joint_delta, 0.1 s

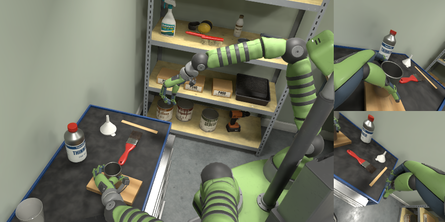R joints -30 36 19 95 -35 35 10, 518 188 184, 1 -6 -100, 56 82 -5, 10, tips 15 29 147, 23 53 143, 6 54 143. L joints -22 -52 -85 134 26 23 -53, 294 543 78, 58 -58 -57, -75 -65 -12, 74, tips 15 5 145, 23 -83 144, 6 -86 144. Torso joints 441. Camera -391 747 1025, 66 -39 -65, -44 -89 9

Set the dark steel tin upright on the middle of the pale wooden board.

R553550567473523508368504t500498500i500502501m500501500 L496492487505493496492485t500491502i499510499m500507499
